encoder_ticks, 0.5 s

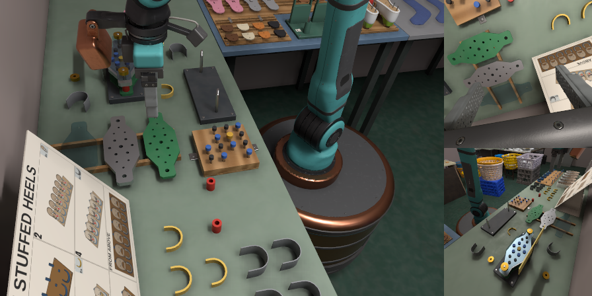R joints -27 4 84 0 91 31, 636 286 1060, 1 0 -100, 8 100 0, 97. Camera 650 865 1512, -19 -67 -72, -98 20 7
1746,2097,3008,2043,3080,2402,97

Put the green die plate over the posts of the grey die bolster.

1783,2053,3102,1982,3010,2824,97
